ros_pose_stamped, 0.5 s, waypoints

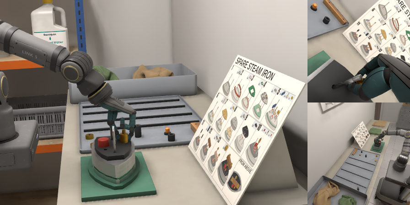R 437 -298 91, -1 -3 -100, 100 0 -1, 5, tips 15 27 103, 13 52 105, 5 38 52. Base. Camera 355 -1471 467, 13 96 -24, 99 -15 -4
pose: {position: {x: 0.4368, y: -0.2980, z: 0.0911}, orientation: {x: 0.706, y: 0.708, z: -0.015, w: 0.007}}
gripper: {position: 0.0051}
thumb: {thumb_x: 0.0150, thumb_y: 0.0270, thumb_z: 0.1033}
index: {index_x: 0.0129, index_y: 0.0519, index_z: 0.1050}
middle: {middle_x: 0.0054, middle_y: 0.0377, middle_z: 0.0525}
base: {forward: 0.0000, left: 0.0000, turn_left: 0.000}

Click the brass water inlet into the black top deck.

pose: {position: {x: 0.4371, y: -0.2990, z: 0.0797}, orientation: {x: 0.706, y: 0.708, z: -0.016, w: 0.003}}
gripper: {position: 0.0000}
thumb: {thumb_x: 0.0181, thumb_y: 0.0614, thumb_z: 0.0868}
index: {index_x: 0.0218, index_y: 0.0112, index_z: 0.0807}
middle: {middle_x: 0.0054, middle_y: 0.0377, middle_z: 0.0524}
base: {forward: 0.0002, left: 0.0001, turn_left: 0.001}
